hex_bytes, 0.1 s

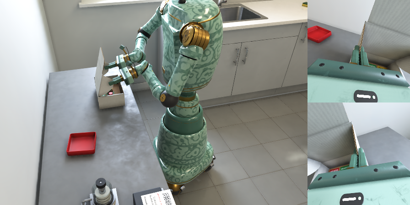R -292 789 1474, -95 27 -16, -16 2 99, 3. L -241 785 1282, -91 26 -33, -34 -2 94, 3. Base. Camera 1705, 0 58 81, 100 0 0

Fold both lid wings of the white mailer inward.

79180A7DC8088CA816FF178E7FC7D07EF8C77E5FF5800800800
